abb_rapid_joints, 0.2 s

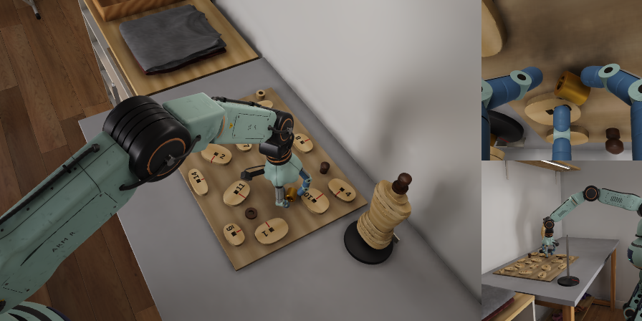R joints 0 62 62 -20 45 -14, 672 -54 41, 13 -23 -96, 89 46 1, 41, tips 0 -28 146, 25 14 146, -25 14 146. Torso joints 311. Base. Camera 162 -385 961, 43 43 -80, 73 -68 2
MoveAbsJ [-0.4,61.7,62.3,-19.5,44.8,-13.6], vmax, fine, tool0;
g_MoveTo 41.2;
Set_thumb [0.0,-28.4,146.4];
Set_index [25.0,13.9,146.1];
Set_middle [-24.8,14.4,146.3];
Set_torso [310.8];
Set_base [0.0,0.0,0.0];

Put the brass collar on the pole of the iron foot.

MoveAbsJ [-0.1,63.1,61.6,-19.6,44.0,-13.7], vmax, fine, tool0;
g_MoveTo 40.8;
Set_thumb [0.0,-28.5,146.4];
Set_index [25.2,13.9,146.0];
Set_middle [-24.9,14.4,146.3];
Set_base [-0.2,0.0,0.0];
